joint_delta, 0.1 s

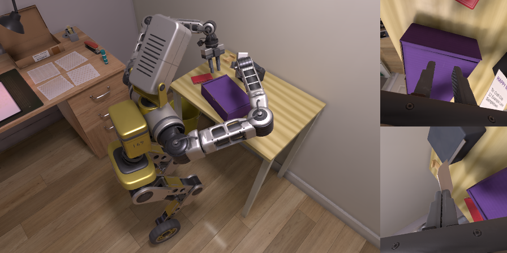R joints 107 21 -93 89 -88 41 -73, 542 86 181, 45 67 -59, -32 -50 -80, 0. L joints 122 47 -111 94 -52 77 -48, 459 167 131, 0 -37 -93, 100 0 -1, 28. Torso joints 244. Base. Camera -158 -681 940, 30 56 -77, 87 -49 -1

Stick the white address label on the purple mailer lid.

R452548574509649561256501 L494490502492499494500500 B500500500
